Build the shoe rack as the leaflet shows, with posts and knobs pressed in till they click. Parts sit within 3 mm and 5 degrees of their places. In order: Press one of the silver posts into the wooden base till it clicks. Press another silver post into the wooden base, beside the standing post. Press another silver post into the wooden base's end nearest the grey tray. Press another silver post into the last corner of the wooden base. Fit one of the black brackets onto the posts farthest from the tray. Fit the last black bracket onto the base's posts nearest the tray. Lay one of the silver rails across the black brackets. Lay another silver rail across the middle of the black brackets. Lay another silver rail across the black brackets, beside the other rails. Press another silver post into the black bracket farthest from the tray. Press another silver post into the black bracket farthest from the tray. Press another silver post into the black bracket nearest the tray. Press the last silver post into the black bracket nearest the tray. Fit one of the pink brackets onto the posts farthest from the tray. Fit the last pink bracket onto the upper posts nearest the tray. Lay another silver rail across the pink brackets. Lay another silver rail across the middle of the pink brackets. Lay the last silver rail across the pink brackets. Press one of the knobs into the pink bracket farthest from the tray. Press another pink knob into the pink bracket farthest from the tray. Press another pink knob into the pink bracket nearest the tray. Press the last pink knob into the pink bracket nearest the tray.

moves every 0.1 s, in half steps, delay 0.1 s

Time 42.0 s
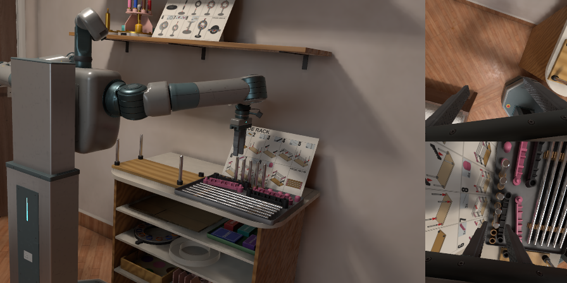C511 R538602695500600500445500417040e537517611 L323577754500600500599500486128e249532718

R500536498
R500558498e500524514
R500564498e500526514
R499558496e500524514
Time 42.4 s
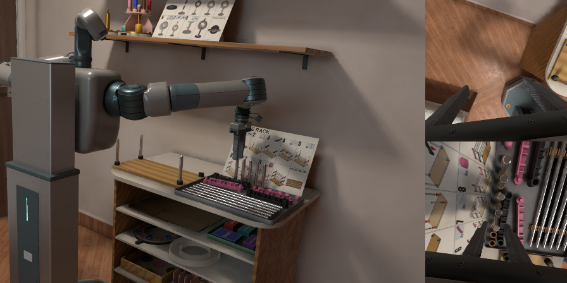C511 R538608695500600500445500417040e537519612 L323577754500600500599500486128e249532718

R499546496
hold
R500514498
hold
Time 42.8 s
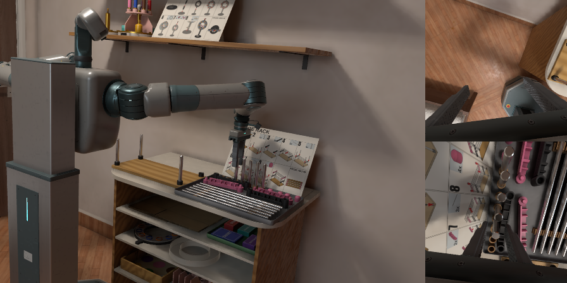C511 R538616695500600500445500417040e537522613 L323577754500600500599500486128e249532718

hold
R500498498
R500498498500500500460
hold
hold
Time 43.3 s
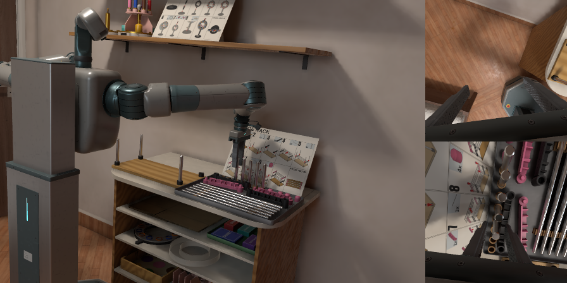C511 R538616695500600500445500417035e537523613 L323577754500600500599500486128e249532718

hold
R500480498
R498452498
R484430500
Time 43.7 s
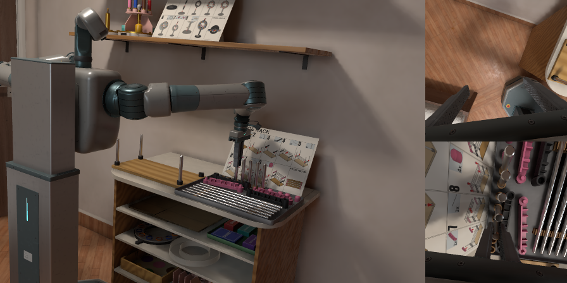C511 R538616695500600500445500417015e537522613 L323577754500600500599500486128e249532718

R460426506
R431442513
R402464519e485472537
R382484522e483478547
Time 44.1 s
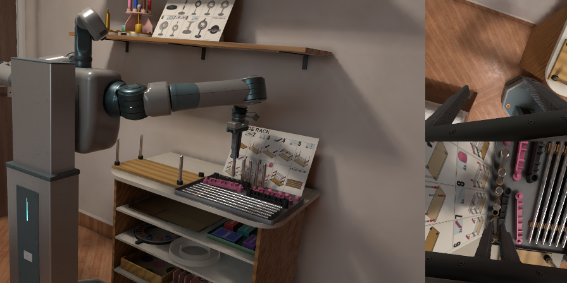C511 R533605696500600500445500417015e537517613 L323577754500600500599500486128e249532718

R370494526e479480558
R370498524e477486562
R372498524e474488567
R390500521e477492558
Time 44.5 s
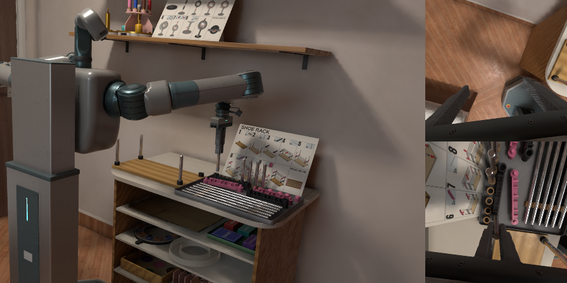C511 R513603700501600500445500417015e534514620 L323577754500600500599500486128e249532718

R417506515e481494545
R449508508e487502532
hold
hold
